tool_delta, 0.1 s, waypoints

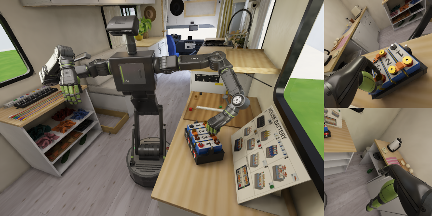R -446 344 658, -1 100 0, 32 0 -95, 96, tips 15 -12 123, 21 106 124, 4 106 125, -13 107 122, -28 104 102. L 247 590 602, 0 100 1, 99 0 15, 8, tips 12 -31 124, 16 -63 126, 6 -45 68, -10 -41 62, -22 -40 56. Base. Camera 726, -4 56 83, 100 7 0

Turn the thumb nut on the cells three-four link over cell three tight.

R500501500500500500500t500500500 L499500499500499499492t498485496i504515495m500500499l500500500 B500500500
